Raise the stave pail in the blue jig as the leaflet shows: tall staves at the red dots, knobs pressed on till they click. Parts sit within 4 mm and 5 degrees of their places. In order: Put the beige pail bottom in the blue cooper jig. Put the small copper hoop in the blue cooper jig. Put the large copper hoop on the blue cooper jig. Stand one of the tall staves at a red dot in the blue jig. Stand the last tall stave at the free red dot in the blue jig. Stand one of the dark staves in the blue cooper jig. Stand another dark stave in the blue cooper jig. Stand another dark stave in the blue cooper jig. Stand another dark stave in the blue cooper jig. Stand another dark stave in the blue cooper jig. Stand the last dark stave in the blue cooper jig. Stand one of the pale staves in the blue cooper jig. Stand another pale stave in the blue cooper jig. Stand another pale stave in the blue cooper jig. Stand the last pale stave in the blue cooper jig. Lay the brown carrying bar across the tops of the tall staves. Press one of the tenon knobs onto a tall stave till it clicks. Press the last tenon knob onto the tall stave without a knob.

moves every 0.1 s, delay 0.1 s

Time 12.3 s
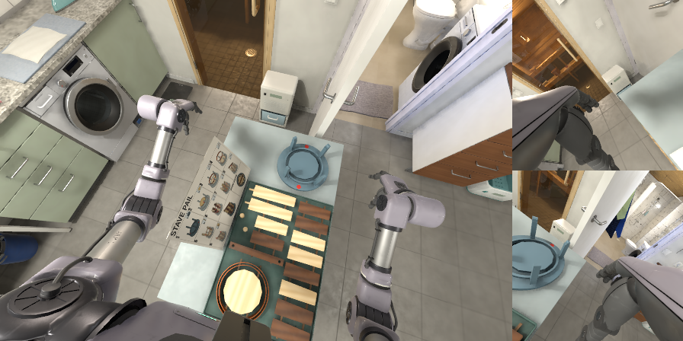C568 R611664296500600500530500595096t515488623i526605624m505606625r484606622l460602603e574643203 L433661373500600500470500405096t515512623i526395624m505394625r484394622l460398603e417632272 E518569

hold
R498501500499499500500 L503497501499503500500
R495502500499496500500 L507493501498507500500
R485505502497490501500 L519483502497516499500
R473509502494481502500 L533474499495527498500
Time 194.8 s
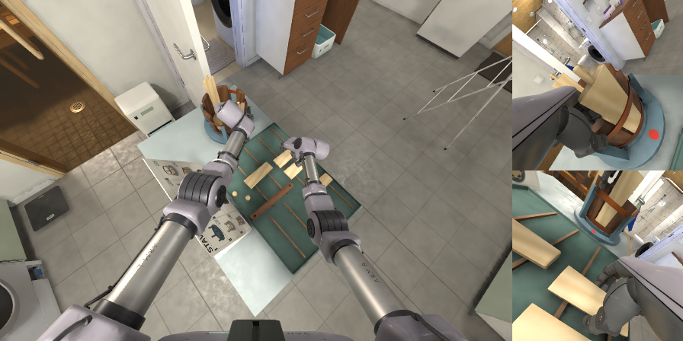C568 R541704353500600500436500577047t515515625i523577625m505577625r489540566l473538559e550630260 L469672381486599502523506403013t514469624i522441625m505441625r488457556l472460551e469604279 E500569

R500497500t500506499m500498499 L500488498t500504500i500496500m500496500
R500492500t501519497i499492499m500492498r500500498l500500498 L500476497500499499500t500509500i501490500m500490499r500502504l500501503
R498481501500500501500t502529492i499486497m500487495r500500497 L499469495499494495500t500511500i501488500m500486499r500501505l501502505
R494474502500500503500t502526493m500487496l500500497 L497472491498487491500t500511500i501487500m500487500r500501505l501502506
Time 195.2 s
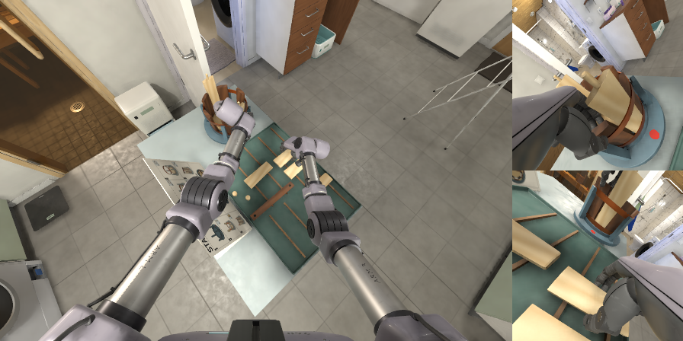C568 R541701353500600500436500577043t515518624i523576625m505576625r489540565l473538558e550631259 L469666380488599502525505403026t514475624i522434625m505434625r488458558l472461552e470609275 E500569

R478474507502502510500t502524494i499486497m500487496r500500497 L495480488496479484500t501510500i501489500m500490500r500501505l500501505
R462478513503506518500t502521496i499487498m500488497r500500497l500500498 L494487486494473479500r500501505l500500504
R449480517503509525500t502519497i499489499m500490498l500500498 L494491485493470477500t500503500m500497500r500501504l500500502
R442480520503510530500t502516498i499491499m500492499r500501497l500500498 L496491484492469477500
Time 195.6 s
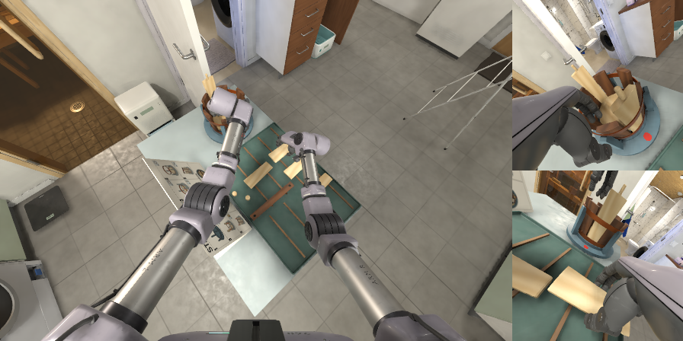C568 R529691357482598504442486580042t515518624i523575625m505575625r489540561l473538555e547630259 L468658375513599496553490416049t515486624i523421625m505421625r489459564l473462559e469611274 E500569

R443480520502512532500t502514498i499493499m500493499l500501498 L499492482491469478500
R445478520500515533500t502511498i500494499m500495499r500501497l500501498 L502492481489469478500
R451476519498516533500t501509499i500496499m500496499r500501498l500501498 L503494481488470478500
R458477518497516531500t501508499m500497499 L504497481487470479500
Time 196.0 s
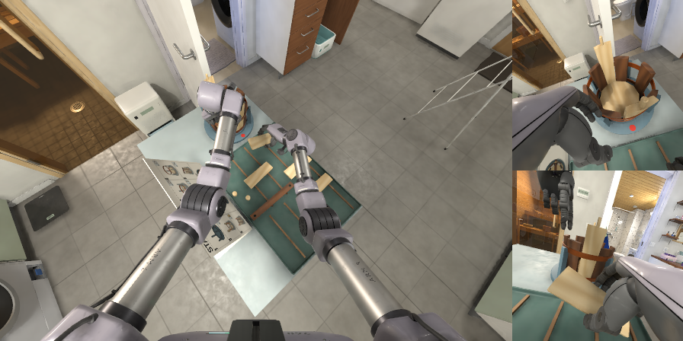C568 R504682366442581512469464588043t515517624i523575626m505575625r488541557l473539553e542626263 L470654367546589497576459449050t515486624i523421625m505421625r489460566l473462559e467613274 E500569

R472483513497512523500t501509499m500496499r500501499l500501499 L508506487489477485500
R486491506498507513500t501512498i500494499m500495498 L513514494491485491500
R495495503499504506500t501514498i499493499m500494498 L514514500495492495500
Rt501515498r500501500 L509509502
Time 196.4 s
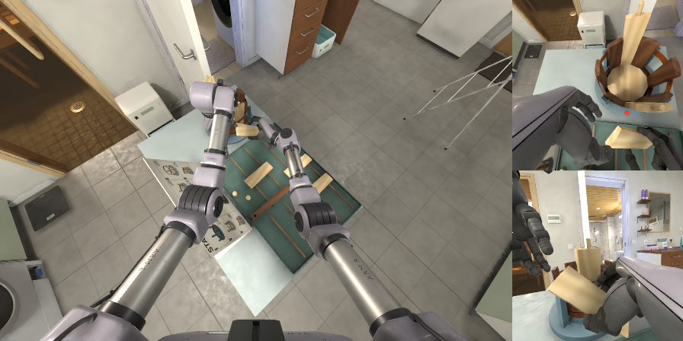C568 R493674371424562520493462592043t515517624i523575625m505575625r488542556l472540551e540625265 L475657363562578501577439479050t515486624i523421625m505421625r489460566l473462559e466612275 E500569

R499500500t501516498i499492499m500493499 L504505502
hold
hold
Rt501514498i499493499
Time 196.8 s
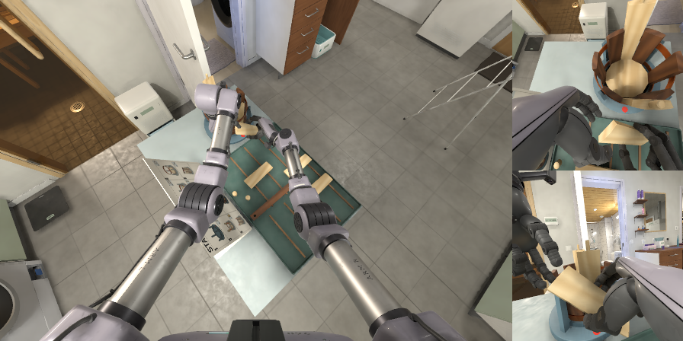C568 R493674371424561520494462592043t515517625i523575625m505575625r488543556l472540551e540625265 L476659363563578502576439480050t515486624i523421625m505421625r489460566l473462559e467612275 E500569

Rt501512498i500494499m500495498l500501499 Lt500497500i500501500m500501500
Rt501511498 L501501500500500499500t500494500i500505500m500505500
Rt501510498i500495499m500495499 L502503501500499498500t500491500i499508500m500508500
L505506502500499498500t500489500i499510500m500510500
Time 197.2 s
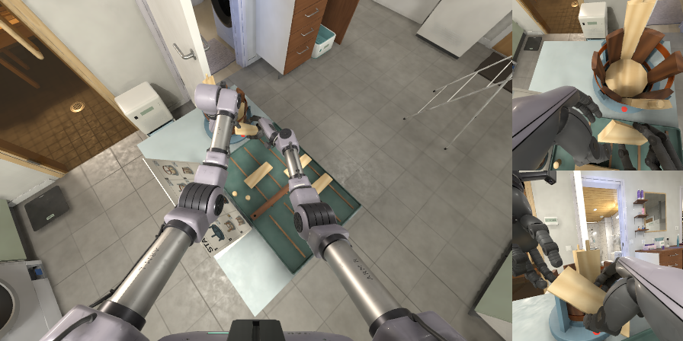C568 R493674371424561520494462592043t515516624i523575625m505575625r488543556l472541551e540625265 L477659363564577502576438480040t515481624i523425625m505425625r489460566l473462559e466612275 E500569

Rt501514498i500493499m500494499 L507508503t500490500i499511500m500511500
Rt501516498m500493498 L508508503500500499500t500491500i499511500m500511500
Ri499492499 L506506503t500491500i499510500m500510500
L503504502t500495500i500505500m500504500
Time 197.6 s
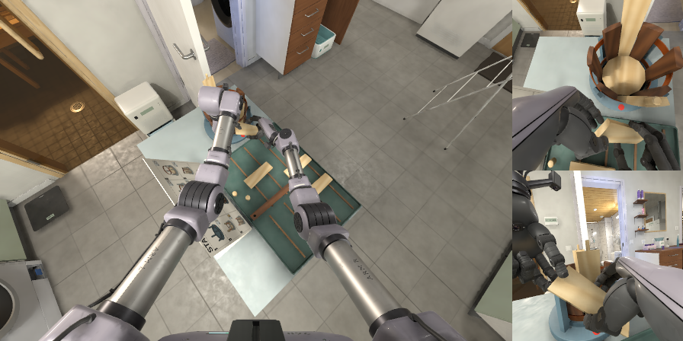C568 R493674371424561520494462592043t515517624i523575625m505575625r488543556l472541551e540625265 L480662365565576502575436480015t515469624i522439625m505439625r489460566l473462559e467610276 E500569

Rt501514498 L502502502i500503500m500504500
L501501501t501496499i500503499m500502499
Rt502513498i500494499m500494499 Lt502483494i499509497m500508496r500500498l500500498
Rt502512498m500495499 Lt504473489i499513495m500512494r500500497
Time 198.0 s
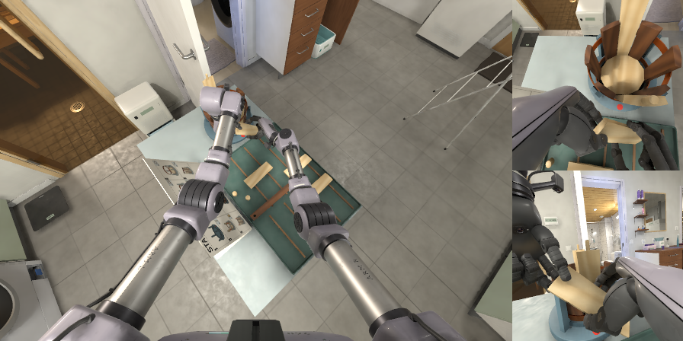C568 R493674371424561520494462592043t515517624i523575625m505575625r488543556l472541551e540625265 L480663365565576502575437480011t515467624i521441625m505441625r489460565l473462559e467610276 E500569

Lt503475490m500511495l500500497
Rt501509499i500495499m500496499 Lt503477491i499513495m500512495r500500497
R500498500t500503500i500498500m500499500 L500498500t503478491r500500497l500500498
R500496500t500499500i500501500m500501500 L500497500t503479492i499512496m500511496l500500498
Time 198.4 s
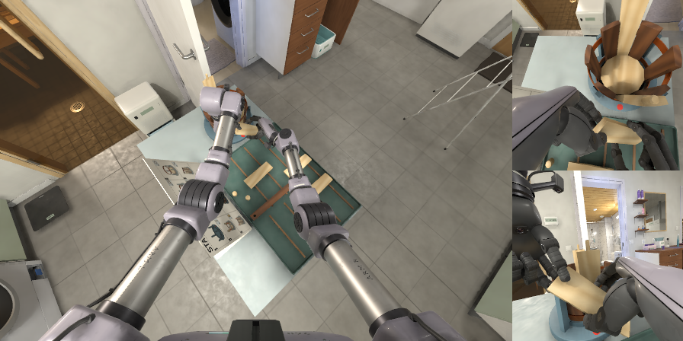C568 R493674371424561520494462592044t515516624i523575625m505575625r488543556l472541551e540625265 L480663365565576502575437480009t514466624i521442625m505441625r489460561l473462556e467610276 E500569

L500497500t503480493i499511496m500510496r500499497l500500498
Ri500501500m500501500 Lt503482494i499510497m500509496l500499498
Rt500499500i500501500m500501500 Lt503484494i499509497m500508496r500499497l500499498
R501499500t500497500i500503500m500503500 Lt502485495m500507497l500499498
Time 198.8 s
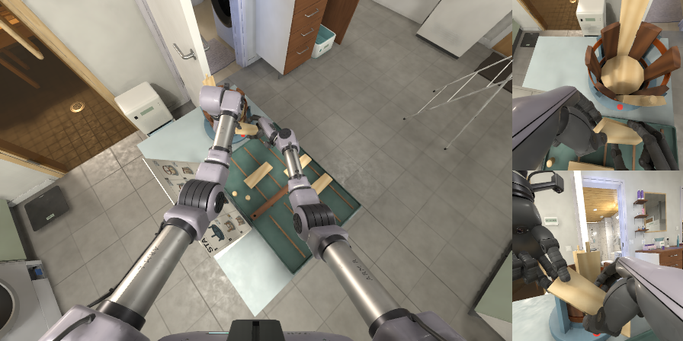C568 R493673371424561520494462592047t515515624i523577625m505577625r488543556l472541551e540625264 L480662365565576502575437480010t515466624i521441625m505442625r488458558l473461553e467610276 E500569

R506495498t500493500i501506500m500507500r500499503l500499502 Lt502486495i499508497r500499498l500499498
R512491497t500492500i501509500m500509500r500499505l500499504 L500499500t501487496m500506497
R520490493501499498500t500495500r500499505l500499504 L499495501502503501500r500499499l500499499
R527491491501497495500r500499505l500499505 L497489501504508502500
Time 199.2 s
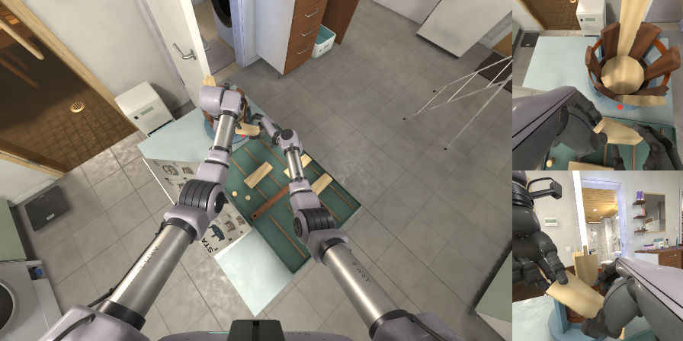C568 R497670370424562520493462592063t515507624i524585625m505585625r488542561l472540554e541629260 L480661365565576502575437479010t515467624i521442625m505442625r488457556l472460551e467610276 E500569

R533503486502494488500i500501500r500499504l500499504 L492476502507517505500
R535516482502492481500r500498504l500499504 L486464503511525508500t501485495
R536524479502490477500l500499503 L482459503512529511500
R538525478502489476500 L480460501512530514500
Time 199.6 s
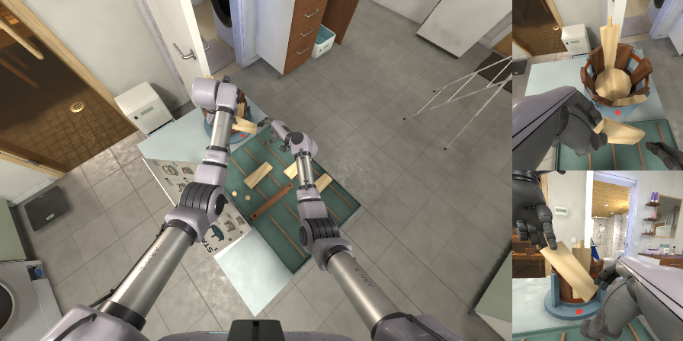C568 R512676362440578515475463590065t515507624i524586625m505586625r489540566l473538559e546634254 L474648366555583494569450447010t515467624i521442625m505442625r488457556l472460551e467612275 E500569

R541525477501489476500 L481462502512531516500
R542524476500489477500 L480465503511531517500
R542522475498489477500 L479467504510531518500t502484495i499508497
R543519476498490477500 L480469506510530519500
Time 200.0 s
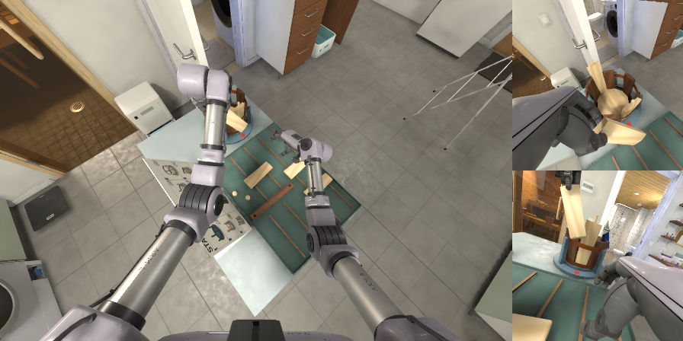C568 R531686351468594507450476583065t515507624i524586625m505586625r489540566l473538560e552637249 L465633367529595489546476414010t515467624i521442625m505442625r488457556l472460551e466611275 E500569

R542514477497490479500 L482474507509529520500
R542513476497491480500 L483477508509529521500
R533509481497493484500 L486481510509529520500
R523506486497495489500 L489485511510529520500
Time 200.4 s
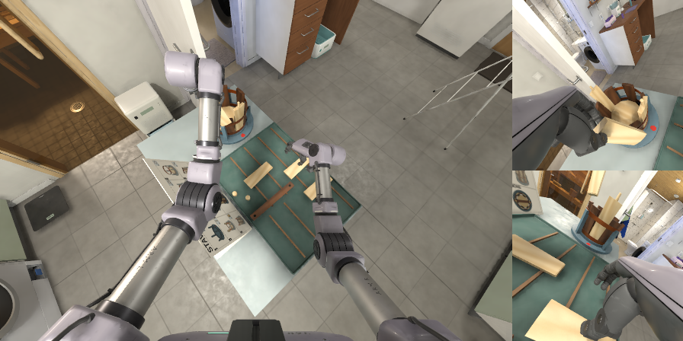C568 R549692342495600502436495577065t515507624i524586625m505586625r489540566l473538560e557640245 L456624371496600497510498400010t515466624i521441625m505442625r488457556l472460551e465610276 E500569

R512502494498497494500 L494492512510528519500
L499500512510526517500
L501512509508519511500
L502520505505510506500
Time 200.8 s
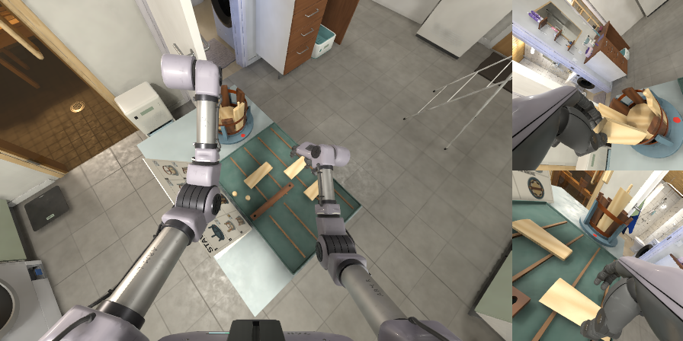C568 R552693340500600500434500575065t515507624i524586625m505586625r489540566l473538560e558640245 L454623376475596516473509404010t515466624i521441625m505442625r488457556l472460551e465613274 E500569

L502518503503504502500
L502511502
L500504501
hold
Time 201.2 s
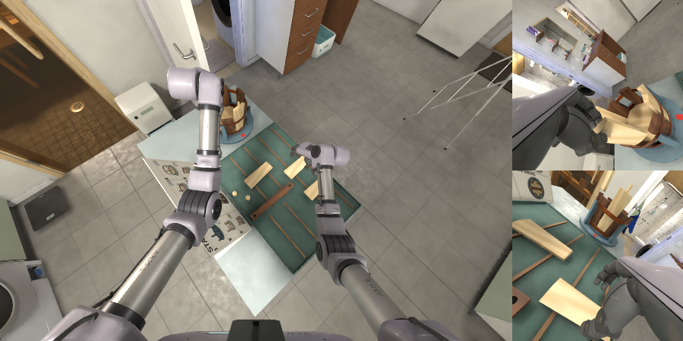C568 R552693340500600500434500575065t515507624i524586625m505586625r489540566l473538560e558640245 L455628377474595519470511405010t515466624i521441625m505442625r488457556l472460551e465616272 E500569

hold
hold
R500500499t500501500m500499500 L499503501500502500500
R500501499t500506500i500497500m500497500r500500499l500500499 L499507502500503499500
R500502499t500501500i500499500m500499500r500501500l500499500 L499510501500503499500
